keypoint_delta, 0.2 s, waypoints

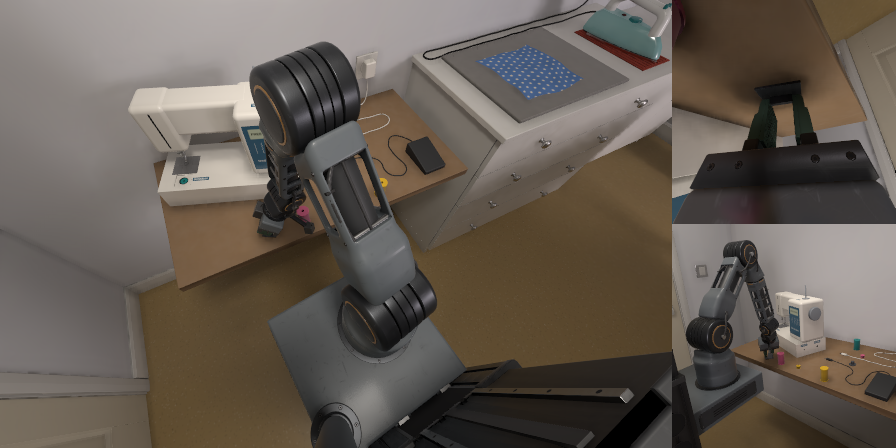R -198 681 393, -45 89 4, -8 0 -100, 23. Base. Camera 705, 0 86 51, 100 0 0

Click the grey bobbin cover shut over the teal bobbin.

R501493500498500477502500523 B500500500
